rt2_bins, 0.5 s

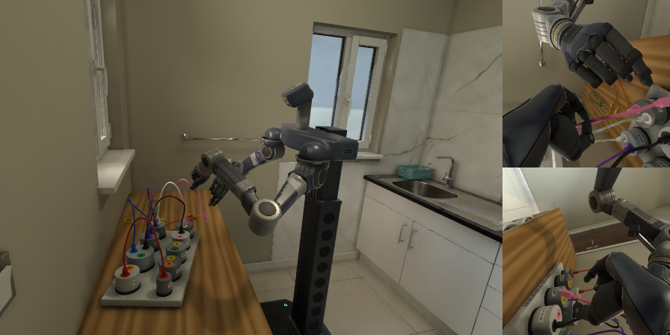R 422 1 1028, 59 37 -72, -16 92 35, 24, tips 15 20 124, 15 74 125, 7 44 74, -10 40 66, -21 39 59. L 510 -17 1092, 58 -27 -77, 43 91 0, 0, tips 18 -40 107, 19 -53 109, 6 -45 63, -10 -43 56, -22 -42 51. Base. Camera 602 1136 1504, -28 -92 -26, -96 27 6

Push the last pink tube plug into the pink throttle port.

0 159 142 110 142 119 124 191 128 128 128 128 128 128 128 128 128 128 128 128 128 128 128 128 128 128 128 128 128 255 128 128 128 128 128 128 128 128 128 128 128 128 128 128 128 128 128 128
